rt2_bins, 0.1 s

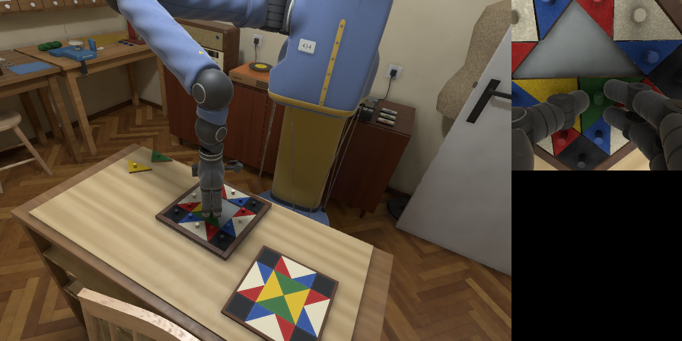R 752 -124 60, 0 0 -100, 85 53 0, 14, tips 0 -19 176, 15 16 177, -15 18 178. Base. Camera 1279 177 663, -76 -25 -60, -38 92 9

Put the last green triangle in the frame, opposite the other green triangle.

0 126 124 134 128 128 135 228 128 128 128 128 128 128 128 128 128 128 128 128
